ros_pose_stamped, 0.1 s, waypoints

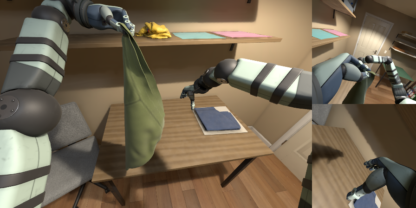R 591 -202 1161, 0 0 -100, 97 25 0, 81, tips 13 -11 103, 18 89 104, 3 90 105, -10 90 102. L 473 34 1484, -79 -51 -34, -53 84 -1, 0, tips 10 -32 105, 18 -41 105, 3 -42 106, -11 -38 102. Base. Head -5 38. Camera 142 -7 1514, 78 -7 -62, -8 -100 0
right_pose: {position: {x: 0.5909, y: -0.2025, z: 1.1614}, orientation: {x: -0.611, y: -0.792, z: -0.002, w: 0.001}}
right_gripper: {position: 0.0806}
right_thumb: {thumb_x: 0.0129, thumb_y: -0.0111, thumb_z: 0.1029}
right_index: {index_x: 0.0180, index_y: 0.0892, index_z: 0.1042}
right_middle: {middle_x: 0.0034, middle_y: 0.0896, middle_z: 0.1051}
right_ring: {ring_x: -0.0104, ring_y: 0.0904, ring_z: 0.1019}
left_pose: {position: {x: 0.4732, y: 0.0338, z: 1.4844}, orientation: {x: 0.225, y: -0.788, z: 0.165, w: 0.549}}
left_gripper: {position: 0.0000}
left_thumb: {thumb_x: 0.0099, thumb_y: -0.0320, thumb_z: 0.1049}
left_index: {index_x: 0.0182, index_y: -0.0408, index_z: 0.1051}
left_middle: {middle_x: 0.0032, middle_y: -0.0422, middle_z: 0.1064}
left_ring: {ring_x: -0.0107, ring_y: -0.0385, ring_z: 0.1021}
base: {forward: 0.0000, left: 0.0000, turn_left: 0.000}
head: {pan: -0.085, tilt: 0.662}

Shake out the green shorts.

right_pose: {position: {x: 0.5913, y: -0.2030, z: 1.1607}, orientation: {x: -0.612, y: -0.791, z: -0.002, w: 0.001}}
right_thumb: {thumb_x: 0.0132, thumb_y: -0.0111, thumb_z: 0.1031}
right_index: {index_x: 0.0176, index_y: 0.0899, index_z: 0.1036}
right_middle: {middle_x: 0.0035, middle_y: 0.0901, middle_z: 0.1054}
right_ring: {ring_x: -0.0103, ring_y: 0.0904, ring_z: 0.1018}
left_pose: {position: {x: 0.4731, y: 0.0338, z: 1.4848}, orientation: {x: 0.228, y: -0.787, z: 0.166, w: 0.549}}
left_thumb: {thumb_x: 0.0174, thumb_y: -0.0656, thumb_z: 0.0869}
left_index: {index_x: 0.0152, index_y: -0.0205, index_z: 0.0946}
left_middle: {middle_x: 0.0044, middle_y: -0.0305, middle_z: 0.0995}
left_ring: {ring_x: -0.0104, ring_y: -0.0387, ring_z: 0.1025}
base: {forward: 0.0006, left: -0.0001, turn_left: 0.000}
